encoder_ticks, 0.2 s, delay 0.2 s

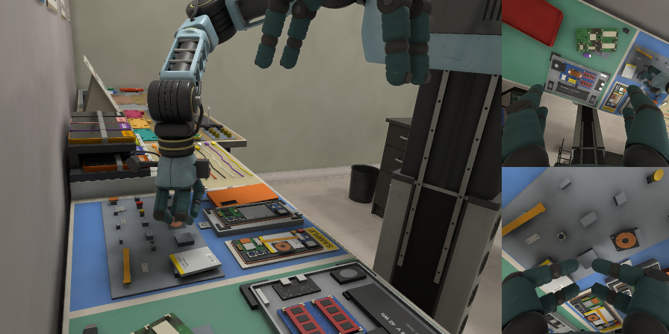R joints 54 61 -89 101 -109 64 4, 398 -278 44, -5 6 -100, -78 -63 0, 14, tips 19 -15 109, 19 15 109, -19 15 109, -19 -15 109. L joints 89 19 -76 93 -90 104 -16, 449 22 350, 0 0 -100, 0 -100 0, 112, tips 19 66 131, 19 -66 131, -19 -66 131, -19 66 131. Torso joints 809. Base. Camera 726 201 356, -68 -66 -32, -71 70 7
2668,2745,1036,3195,806,2776,2095,14,19,-15,109,19,15,109,-19,15,109,-19,-15,109,3063,2265,1181,3111,1023,3226,1869,112,19,66,131,19,-66,131,-19,-66,131,-19,66,131,809,0,0,2048

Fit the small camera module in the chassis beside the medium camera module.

2690,2690,1040,3091,881,2808,1810,14,19,-15,109,19,15,109,-19,15,109,-19,-15,109,3063,2265,1181,3111,1023,3226,1869,112,19,66,131,19,-66,131,-19,-66,131,-19,66,131,809,0,0,2048
